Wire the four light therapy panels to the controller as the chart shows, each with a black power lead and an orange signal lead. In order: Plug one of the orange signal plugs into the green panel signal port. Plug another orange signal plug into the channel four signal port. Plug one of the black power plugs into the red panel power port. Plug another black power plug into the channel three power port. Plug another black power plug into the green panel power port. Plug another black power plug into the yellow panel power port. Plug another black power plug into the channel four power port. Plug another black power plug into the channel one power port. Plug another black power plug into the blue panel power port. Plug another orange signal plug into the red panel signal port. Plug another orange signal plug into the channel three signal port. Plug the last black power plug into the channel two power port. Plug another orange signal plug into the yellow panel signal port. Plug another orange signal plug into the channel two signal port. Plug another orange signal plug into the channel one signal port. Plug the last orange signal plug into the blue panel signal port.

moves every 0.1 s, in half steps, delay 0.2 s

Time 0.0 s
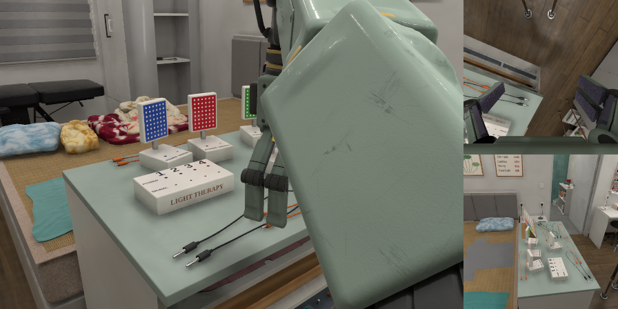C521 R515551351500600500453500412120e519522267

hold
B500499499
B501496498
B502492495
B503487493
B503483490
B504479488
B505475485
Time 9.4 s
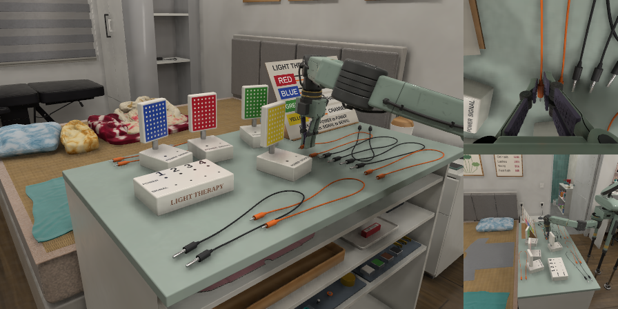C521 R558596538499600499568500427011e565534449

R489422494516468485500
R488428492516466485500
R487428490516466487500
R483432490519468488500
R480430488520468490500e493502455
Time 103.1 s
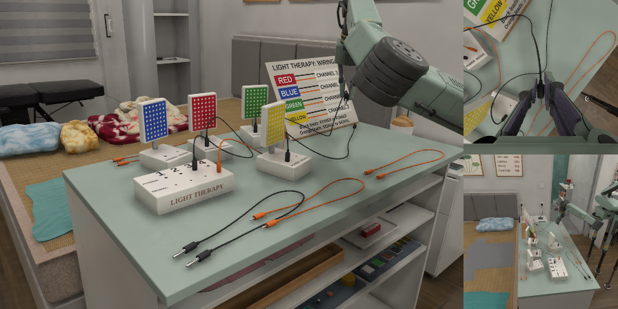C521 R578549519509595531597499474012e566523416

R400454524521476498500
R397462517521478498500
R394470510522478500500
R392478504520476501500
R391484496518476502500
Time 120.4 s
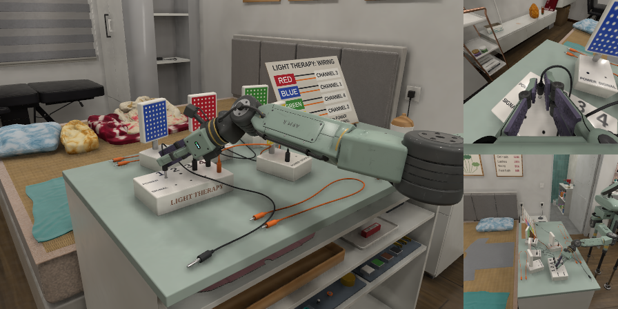C521 R458582458419551528531498595013e572552378

R501524497
R499528498
R499526498
R499532498
R501538497
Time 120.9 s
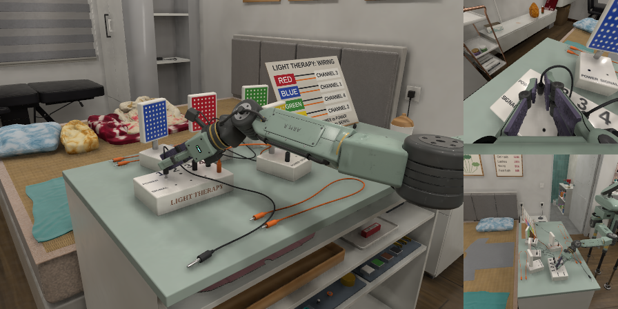C521 R458584458419551528531498595013e572553378

R501542497
R499540498e496500506
R497528499e496496506
R497520499
hold
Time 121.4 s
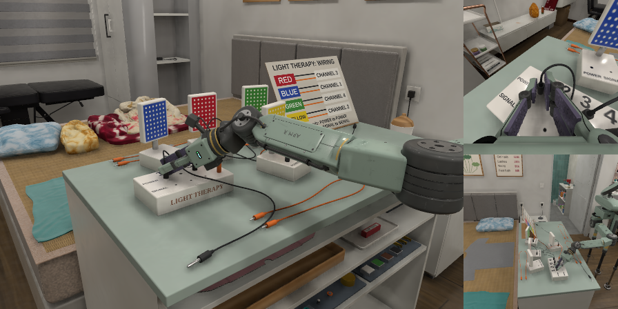C521 R458587458419551528531498595013e572555377

hold
R500510500
R500502500499500496513
R503500501
hold
hold
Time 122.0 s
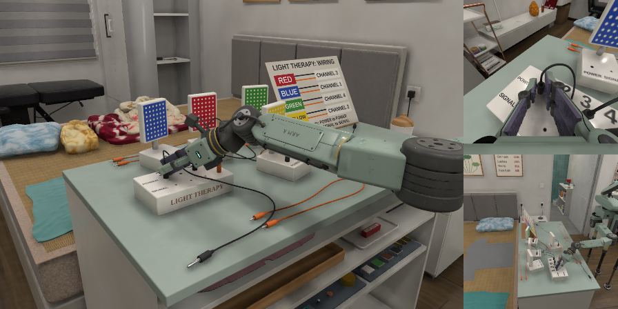C521 R458587458419552528531498595017e572554377

R501498497
R517488493
R535474486499500498500
R551462482498506494500
R557458480496512491503
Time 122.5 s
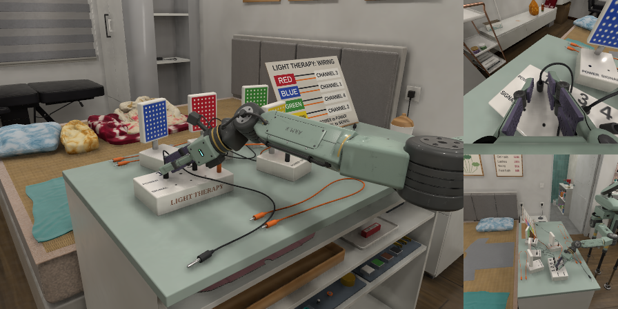C521 R461585457420553528531498595026e573553376

R549460483492520486503
R540466486490528480500
R533470487489532478500
R532470483489532478500
R531470479488534481500
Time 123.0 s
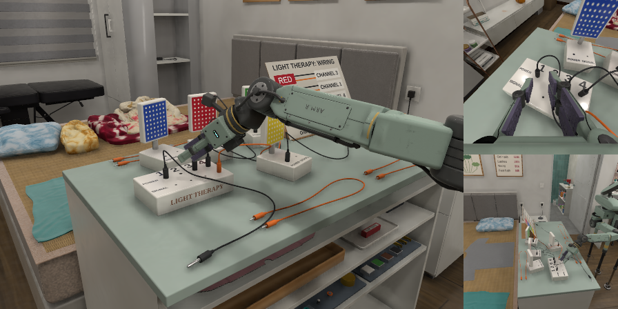C521 R473575453431563536546499589029e580543368

R529474476486534482500
R526480468484534482500
R523482465484534482500
R519486462484534482500
R516490459483534485500
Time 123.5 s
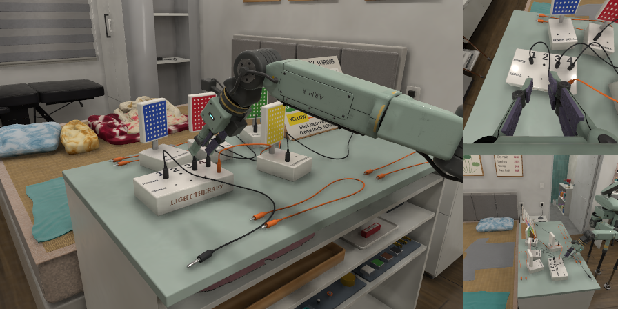C521 R481569446455578544570499572029e581540368

R513494456482534488500
R512496454482534488500
R511500453481534490500
R508502454482532492500
R505504453482532492500
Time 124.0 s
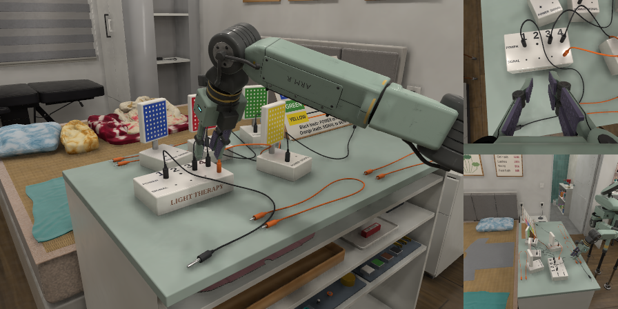C521 R485566434479588542588499547029e578538373

R506506455481534495500
R503508454481536497500
R502508452481534497500
R501510452482534498500
R501510452480534499500
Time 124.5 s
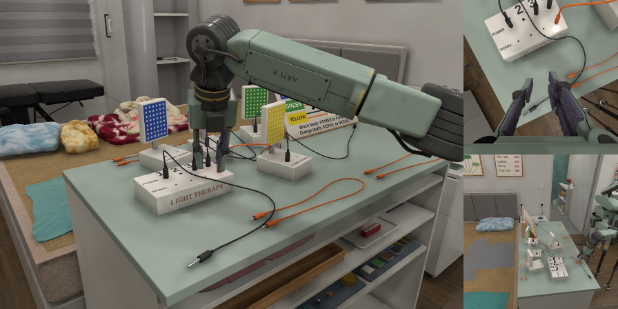C521 R486568421495595531598499518029e574535380

R499512453481536501500
R497514454484536502500
R496516457486534501500
R496518457484536502500
R496520458484536504500
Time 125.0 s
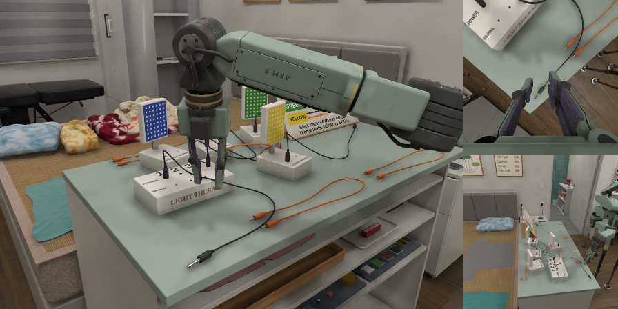C521 R486571409502599516599500485029e571534385

R495524459485536506500
R493526460488534507500
R492530464488536507500
R495534470488536507500
R496538478488534509500
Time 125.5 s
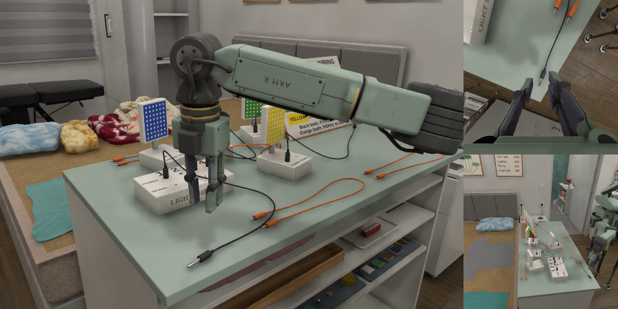C521 R485577398501600502589500454029e572535384

R497532486492528507500
R497522493495520504500
R499512498
R500504500498502501500
hold
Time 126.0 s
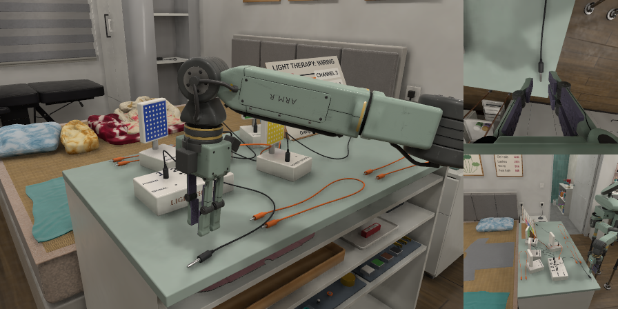C521 R484585394495600495574500433029e574538378

hold
R507528508502498499500
R515556516
R517570517504498499500
R514564514
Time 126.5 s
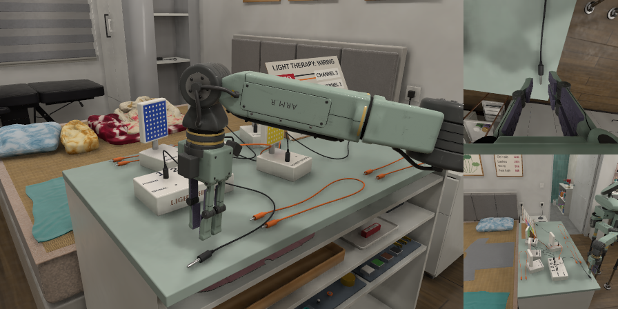C521 R485589395495600495575500433029e575539377

R508548510501498497500
R504530505
R500516500
R499510498
hold
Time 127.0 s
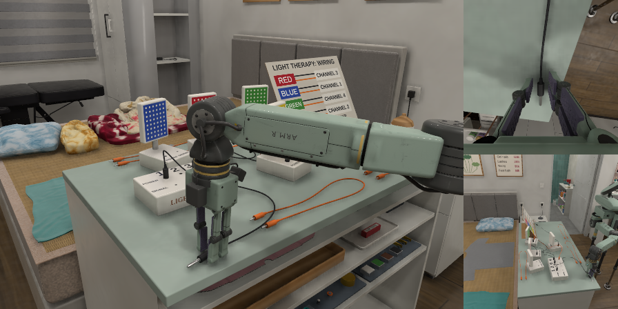C521 R488602397497600496575500434029e576546373

hold
R500502500500500500471
hold
hold
hold
hold
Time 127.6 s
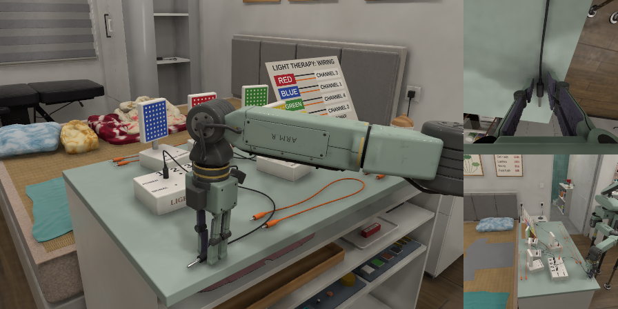C521 R487602397497600496575500434022e576546373

hold
hold
hold
hold
hold
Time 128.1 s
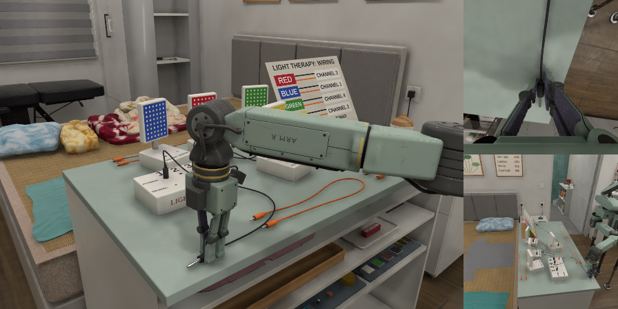C521 R487603397497600496575500434012e576546373

R500476504502496499500
R498452507506492498500
R498438512510484494500
R499442513515476490500
R496448517518472486500
R496456517518470486500
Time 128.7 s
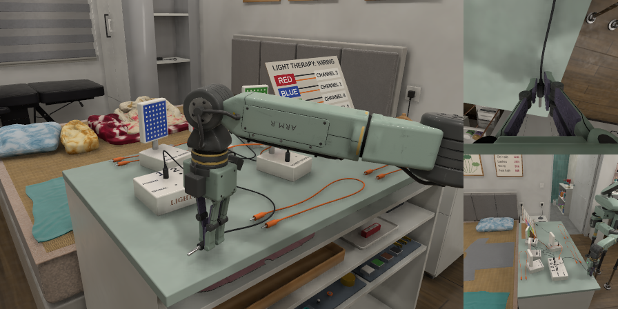C521 R487594399499600500579501439012e575543375

R493460520519468488500
R491462521520468490500
R488464524522468491500
R486466525523468493500
R482466526524468495500
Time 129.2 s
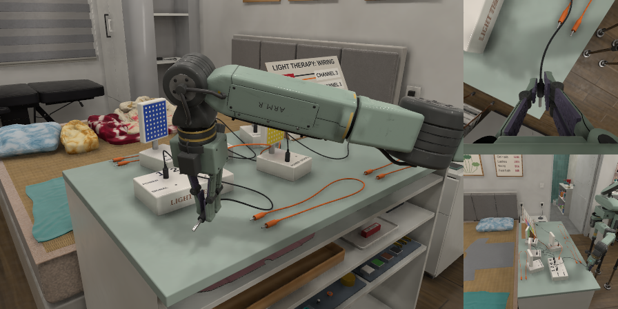C521 R486582403507598519593500464012e570540385

R480468525522470496500
R476470527523470497500
R472470528523468497500
R470472527523468499500
R466472528524468501500
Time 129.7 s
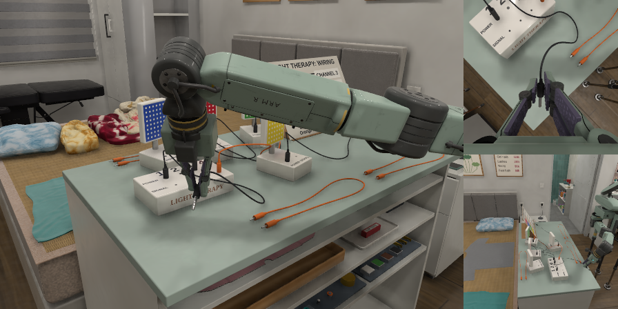C521 R481573410503591541600500492012e566539393

R463474525522468502500
R461476526523466504500
R457478528522466506500
R454480525523468508500
R450478526523468508500
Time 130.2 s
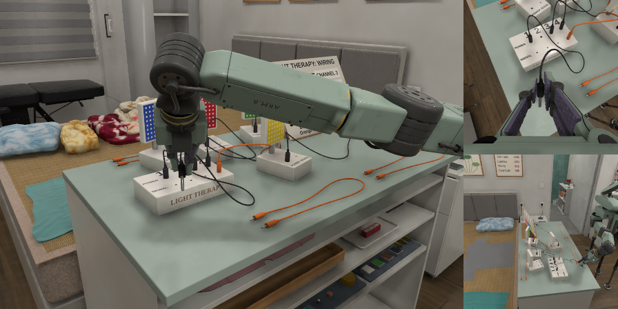C521 R472566418488581558598499521012e566539394

R448482527521466509500
R446482526520466512500
R444484526520466513500
R440486528520466513500
R437486531519468514500
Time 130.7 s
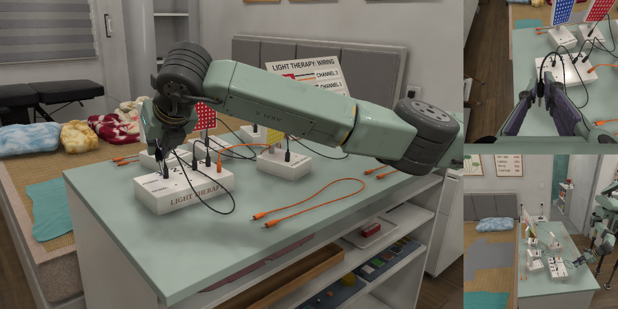C521 R459561425464567565587499549012e568544387

R433486537515466516500
R431490542512464515500
R427492555512464515500
R430496567512466515500
R445502584508466514500
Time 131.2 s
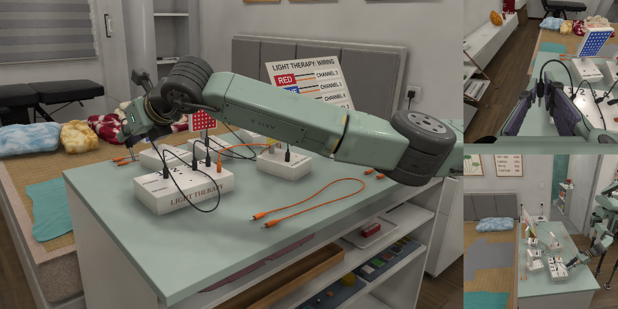C521 R442558433437552558568499574012e567548388

R462506601504468511500
R489510608503474507500
R509514610501478504500
R527518607498482501500
R537522604497486497500
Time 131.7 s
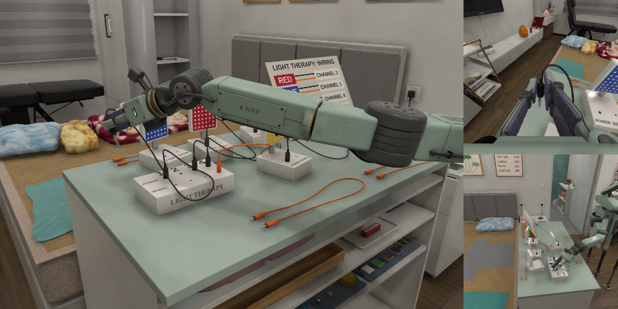C521 R429558456419541541544498590012e563545400

R543526599497490493500
R547530598497492488500
R548534593497494486500
R544538590497496486500
R528542571497498488500
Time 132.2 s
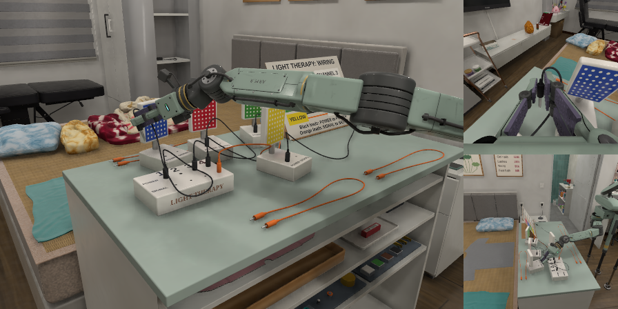C521 R438565484416545530533499594012e563535411

R511538545496498491500
R501524519498500494500
hold
hold
hold
